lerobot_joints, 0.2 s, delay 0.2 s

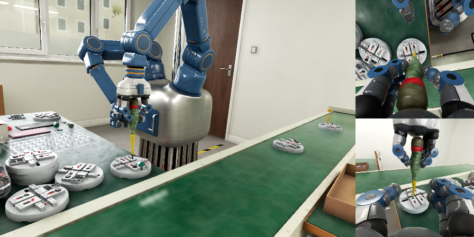R joints 5 85 20 111 -52 -63 56, 424 204 134, 46 89 0, 89 -46 0, 48, tips 0 -36 116, 15 34 118, -15 34 118. L joints 4 34 -12 103 160 -40 172, 469 291 178, 0 0 -100, -99 15 0, 19, tips 0 24 115, 16 -19 117, -16 -18 116. Torso joints 192. Camera 929 907 360, -71 -66 -24, -69 72 8
{"right_j1.pos": 4.6, "right_j2.pos": 84.6, "right_j3.pos": 20.0, "right_j4.pos": 110.7, "right_j5.pos": -51.8, "right_j6.pos": -63.2, "right_j7.pos": 55.7, "right_grip.pos": 42, "right_thumb_x.pos": 0.0, "right_thumb_y.pos": -36.0, "right_thumb_z.pos": 115.8, "right_index_x.pos": 15.2, "right_index_y.pos": 34.4, "right_index_z.pos": 117.7, "right_middle_x.pos": -15.1, "right_middle_y.pos": 34.5, "right_middle_z.pos": 117.8, "left_j1.pos": 3.9, "left_j2.pos": 33.9, "left_j3.pos": -12.2, "left_j4.pos": 103.3, "left_j5.pos": 160.2, "left_j6.pos": -40.3, "left_j7.pos": 172.1, "left_grip.pos": 17, "left_thumb_x.pos": 0.0, "left_thumb_y.pos": 23.6, "left_thumb_z.pos": 114.8, "left_index_x.pos": 15.9, "left_index_y.pos": -19.1, "left_index_z.pos": 116.7, "left_middle_x.pos": -16.0, "left_middle_y.pos": -17.5, "left_middle_z.pos": 115.8, "t1.pos": 191.8}

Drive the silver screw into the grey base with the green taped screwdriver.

{"right_j1.pos": 4.6, "right_j2.pos": 84.6, "right_j3.pos": 20.0, "right_j4.pos": 110.7, "right_j5.pos": -51.8, "right_j6.pos": -63.2, "right_j7.pos": 55.7, "right_grip.pos": 42, "right_thumb_x.pos": 0.0, "right_thumb_y.pos": -36.0, "right_thumb_z.pos": 115.5, "right_index_x.pos": 15.2, "right_index_y.pos": 34.5, "right_index_z.pos": 117.6, "right_middle_x.pos": -15.2, "right_middle_y.pos": 34.6, "right_middle_z.pos": 117.8, "left_j1.pos": 3.8, "left_j2.pos": 33.7, "left_j3.pos": -12.1, "left_j4.pos": 103.3, "left_j5.pos": 160.2, "left_j6.pos": -40.5, "left_j7.pos": 172.2, "left_grip.pos": 4, "left_thumb_x.pos": 1.0, "left_thumb_y.pos": 12.3, "left_thumb_z.pos": 109.7, "left_index_x.pos": 2.9, "left_index_y.pos": -7.0, "left_index_z.pos": 108.5, "left_middle_x.pos": -5.0, "left_middle_y.pos": -10.3, "left_middle_z.pos": 110.9, "t1.pos": 191.8}
